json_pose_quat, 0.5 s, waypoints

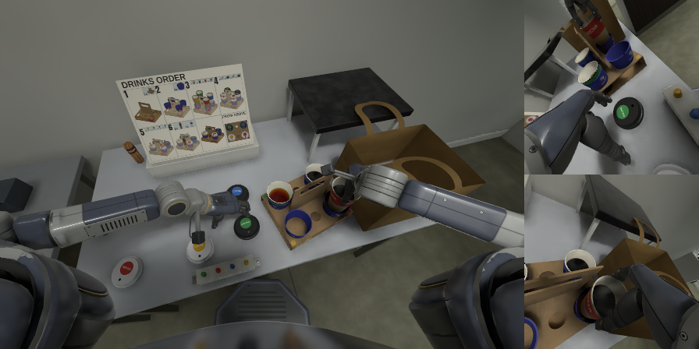R 411 -259 180, -1 0 -100, 92 -38 -1, 81, tips 15 0 125, 23 97 126, 6 94 126, -10 43 56, -22 42 51. L 353 103 84, -1 0 -100, -40 92 0, 96, tips 15 12 123, 23 -105 124, 6 -106 126, -10 -40 66, -22 -39 59. Base. Head 0 56. Camera 104 -1 720, 56 0 -83, 0 -100 0
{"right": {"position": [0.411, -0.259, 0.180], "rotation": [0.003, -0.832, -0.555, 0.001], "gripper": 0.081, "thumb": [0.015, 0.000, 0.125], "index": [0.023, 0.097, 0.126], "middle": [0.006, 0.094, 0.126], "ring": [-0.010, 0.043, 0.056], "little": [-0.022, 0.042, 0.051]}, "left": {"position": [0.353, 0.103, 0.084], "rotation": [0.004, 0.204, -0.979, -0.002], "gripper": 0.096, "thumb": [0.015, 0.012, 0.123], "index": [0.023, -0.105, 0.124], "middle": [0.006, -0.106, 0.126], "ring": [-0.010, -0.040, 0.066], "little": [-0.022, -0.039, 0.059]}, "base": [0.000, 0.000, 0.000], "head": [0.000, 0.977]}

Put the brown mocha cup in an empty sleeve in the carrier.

{"right": {"position": [0.413, -0.258, 0.143], "rotation": [-0.004, -0.834, -0.552, -0.017], "gripper": 0.067, "thumb": [0.014, 0.014, 0.127], "index": [0.023, 0.090, 0.127], "middle": [0.006, 0.084, 0.125]}, "left": {"rotation": [0.004, 0.204, -0.979, -0.001], "thumb": [0.015, 0.012, 0.124], "index": [0.023, -0.105, 0.125], "little": [-0.021, -0.039, 0.059]}}
